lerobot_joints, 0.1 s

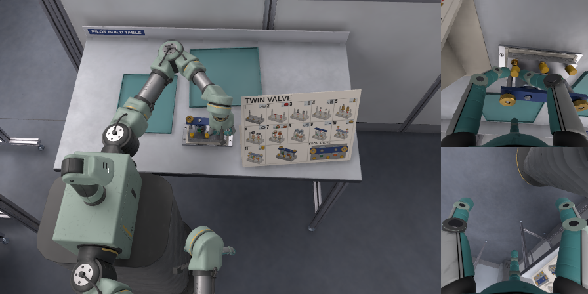R joints 105 37 -77 126 -110 124 139, 356 -140 185, 0 0 -100, 0 100 0, 142, tips 0 -82 147, 71 41 147, -71 41 147. L joints 98 73 -89 128 -134 127 -134, 363 383 86, 1 15 -99, -80 -59 -9, 83, tips 0 17 146, 18 -7 148, -97 -56 127. Torso joints 330. Base. Camera 431 -375 1436, -5 45 -89, 100 6 -2
{"right_j1.pos": 105.5, "right_j2.pos": 37.1, "right_j3.pos": -77.3, "right_j4.pos": 126.2, "right_j5.pos": -110.2, "right_j6.pos": 124.3, "right_j7.pos": 139.1, "right_grip.pos": 100, "right_thumb_x.pos": 0.0, "right_thumb_y.pos": -81.8, "right_thumb_z.pos": 146.7, "right_index_x.pos": 70.7, "right_index_y.pos": 40.8, "right_index_z.pos": 146.7, "right_middle_x.pos": -70.7, "right_middle_y.pos": 40.8, "right_middle_z.pos": 146.7, "left_j1.pos": 97.6, "left_j2.pos": 73.0, "left_j3.pos": -88.9, "left_j4.pos": 127.8, "left_j5.pos": -133.8, "left_j6.pos": 127.2, "left_j7.pos": -134.3, "left_grip.pos": 58, "left_thumb_x.pos": 0.0, "left_thumb_y.pos": 17.2, "left_thumb_z.pos": 145.7, "left_index_x.pos": 17.8, "left_index_y.pos": -6.9, "left_index_z.pos": 147.9, "left_middle_x.pos": -97.1, "left_middle_y.pos": -55.9, "left_middle_z.pos": 127.2, "t1.pos": 330.3, "forward.pos": 0.0, "left.pos": 0.0, "turn_left.pos": 0.0}

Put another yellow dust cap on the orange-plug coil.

{"right_j1.pos": 105.5, "right_j2.pos": 37.1, "right_j3.pos": -77.3, "right_j4.pos": 126.2, "right_j5.pos": -110.2, "right_j6.pos": 124.3, "right_j7.pos": 139.1, "right_grip.pos": 100, "right_thumb_x.pos": 0.0, "right_thumb_y.pos": -81.8, "right_thumb_z.pos": 146.7, "right_index_x.pos": 70.7, "right_index_y.pos": 40.8, "right_index_z.pos": 146.8, "right_middle_x.pos": -70.7, "right_middle_y.pos": 40.8, "right_middle_z.pos": 146.8, "left_j1.pos": 96.5, "left_j2.pos": 74.0, "left_j3.pos": -87.7, "left_j4.pos": 131.4, "left_j5.pos": -137.2, "left_j6.pos": 126.9, "left_j7.pos": -124.6, "left_grip.pos": 57, "left_thumb_x.pos": 0.0, "left_thumb_y.pos": 16.7, "left_thumb_z.pos": 145.5, "left_index_x.pos": 16.3, "left_index_y.pos": -5.9, "left_index_z.pos": 147.3, "left_middle_x.pos": -98.2, "left_middle_y.pos": -56.4, "left_middle_z.pos": 126.7, "t1.pos": 330.3, "forward.pos": -0.1, "left.pos": 0.0, "turn_left.pos": 0.0}
